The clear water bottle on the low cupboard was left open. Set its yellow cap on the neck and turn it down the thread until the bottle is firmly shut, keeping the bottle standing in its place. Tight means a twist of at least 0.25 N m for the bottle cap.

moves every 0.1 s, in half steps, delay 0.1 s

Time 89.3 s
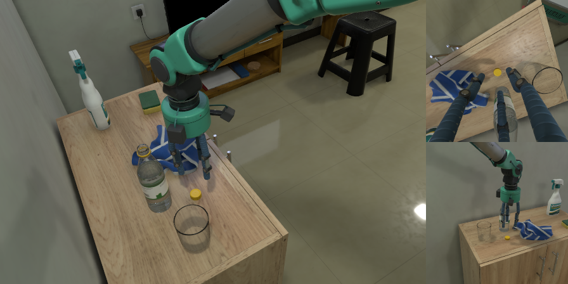C544 R475660388500600500575500434061e555518313

R485544496501436502500
R492528497501458502500
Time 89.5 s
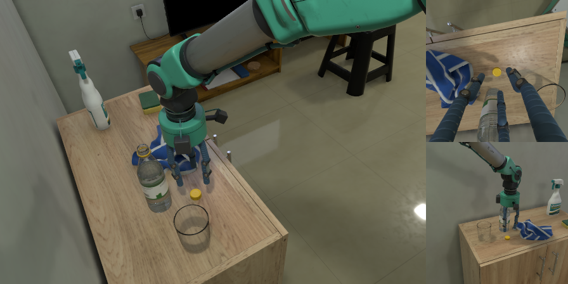C544 R473666388500600499591499459061e553523315

R496512500501476502500
R500506500500490500500
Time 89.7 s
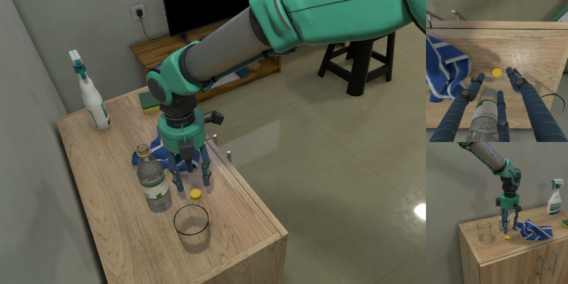C544 R472669388500600500596500471061e551525315

hold
R500500500
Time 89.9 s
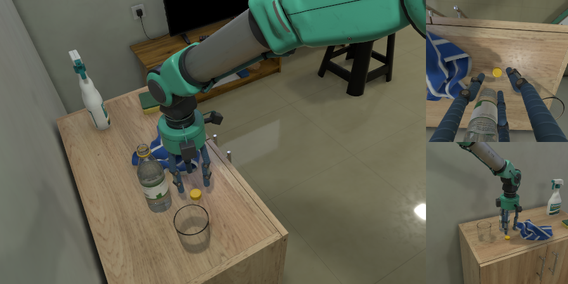C544 R472669388500600499597500474061e551526315

R500500500
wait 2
R500502500
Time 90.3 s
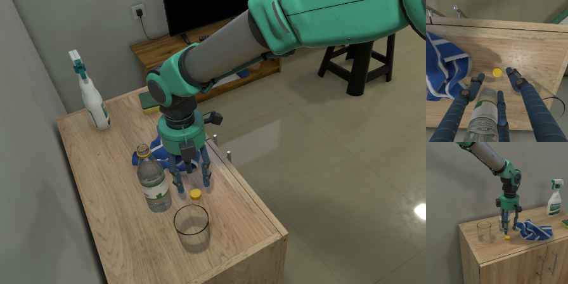C544 R472669388500600500596500473061e551526315

R502518499
R502538499
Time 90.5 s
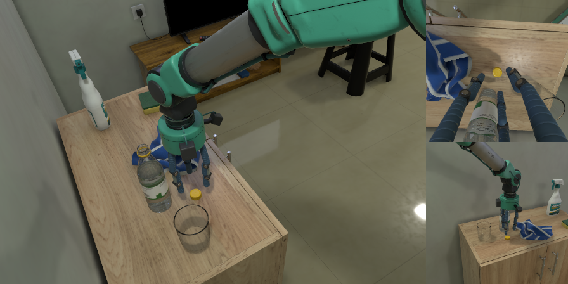C544 R472670388500600500596500473061e551526316

R502548499
R501544502
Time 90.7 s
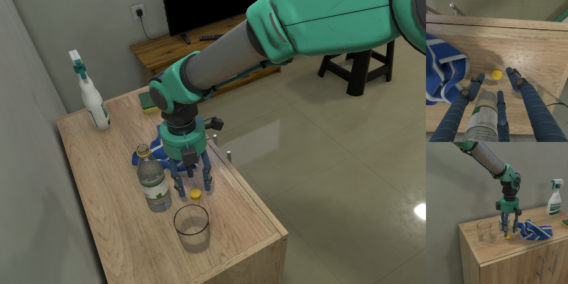C544 R472675388500600499596500473061e550528316

R500536500503498501500
R500530500
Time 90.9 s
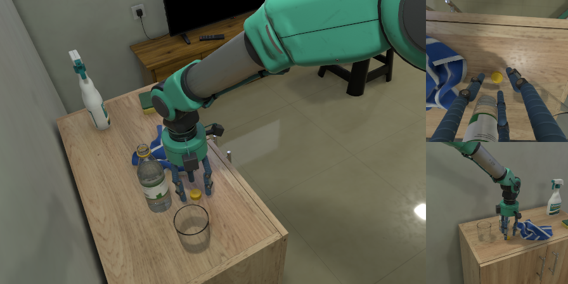C544 R472680388500600500596500474061e549531317

R500518500
R501510502
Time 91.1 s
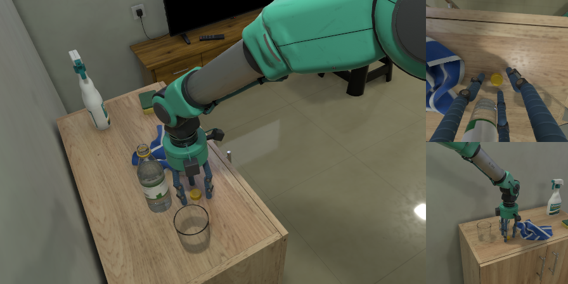C544 R472683388500600500597500474061e549533318

hold
hold
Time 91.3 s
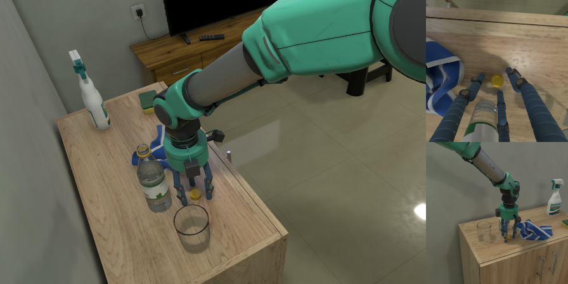C544 R472683388500600500597500474061e548534318

R500500500500500500460
R500498500500500500460
R500498500500500500460
hold
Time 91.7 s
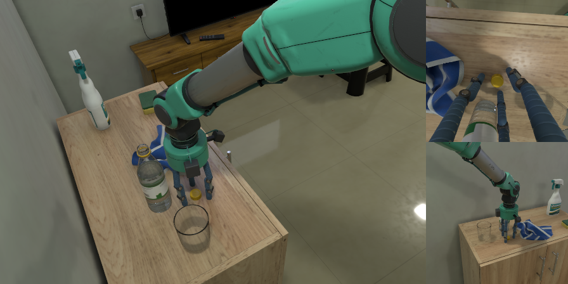C544 R472683388500600500597500474061e548534318

R500500500500500500460
R500500500500500500462
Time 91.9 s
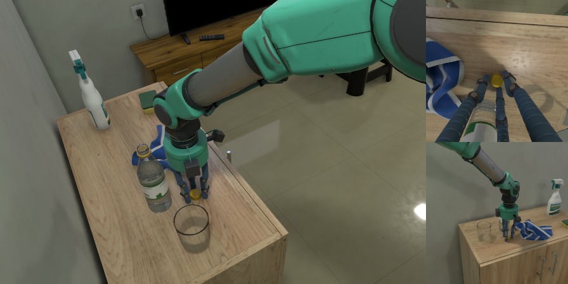C544 R472683388500600500597500474031e548534318

hold
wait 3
R499472498
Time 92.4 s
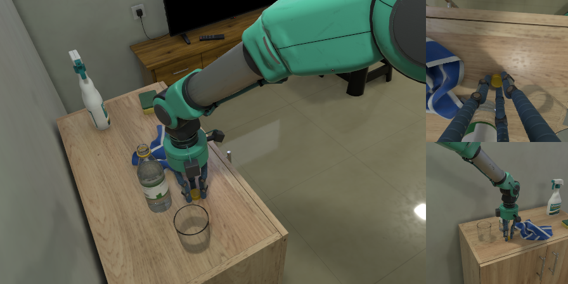C544 R472683388500600500597500474030e548534318

R499440498
R496408500500496500500
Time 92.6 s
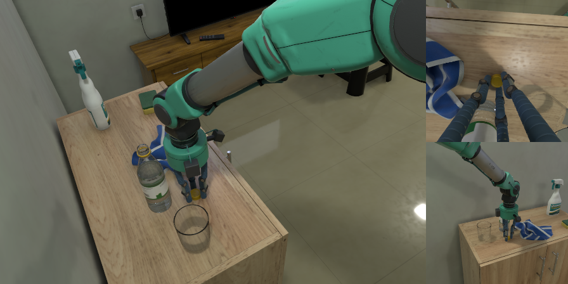C544 R472682388500600500597500474030e549533317

R493398499499490498500
R488392497497488499500
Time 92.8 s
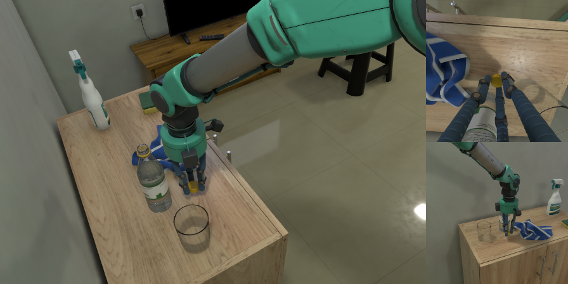C544 R472672388499600501597501475030e551527316

R484388494497488499500
R479390496499488498500
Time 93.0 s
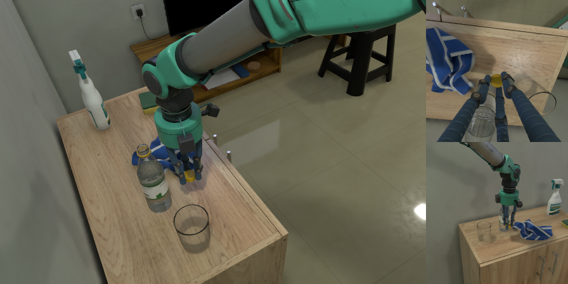C544 R471661387499600501598501480030e552521313

R473392494499488498500
R466392493500488500500
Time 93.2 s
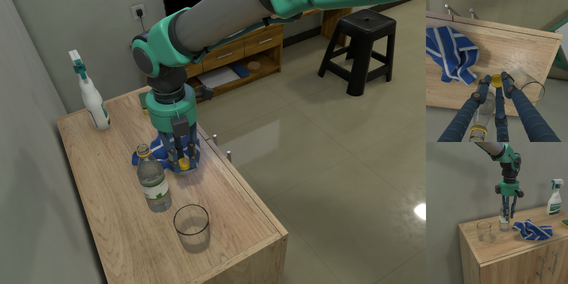C544 R468649387500600500599500484030e553516311

R462398488499488498500
R448404486499488498500
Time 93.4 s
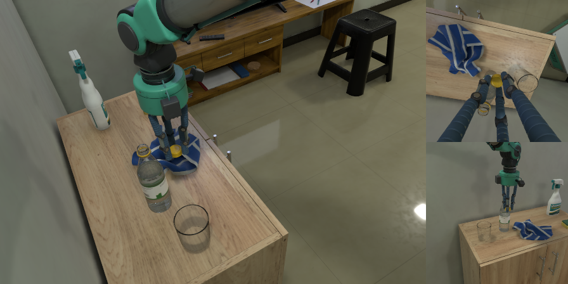C544 R465637386500600501599501489030e554513309

R439418486498488501500
R440460487498488501500
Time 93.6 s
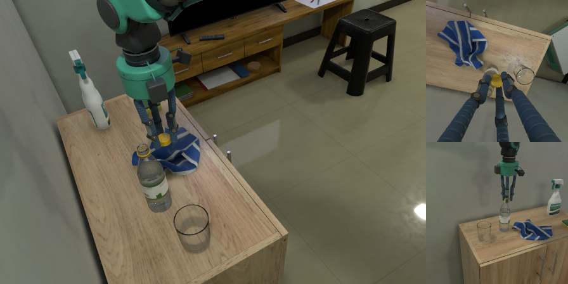C544 R460626385500600501600500493030e552511307

R449500488500488500500
R468524492500488500500
